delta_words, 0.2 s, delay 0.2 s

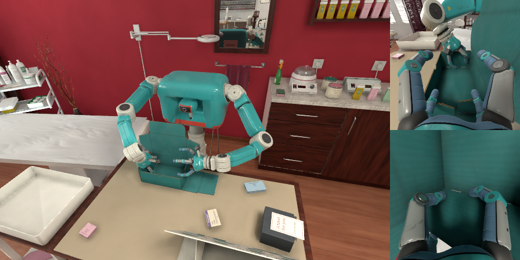R -283 779 826, 13 87 48, -84 35 -40, 52, tips 0 -32 123, 42 0 123, 0 34 122, -33 0 122. L -98 685 743, -95 17 26, 7 -69 72, 106, tips 0 60 123, 59 0 124, 0 -59 124, -60 0 123. Base. Camera 817, -2 56 83, 100 4 0

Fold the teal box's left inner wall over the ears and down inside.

R down 2 tipaway 0 close 45t500522491i467500490m500471488r529500488 L right 1 down 12 tipaway 1 open 13t500500500i500500500m500487495r494500499 B500500500
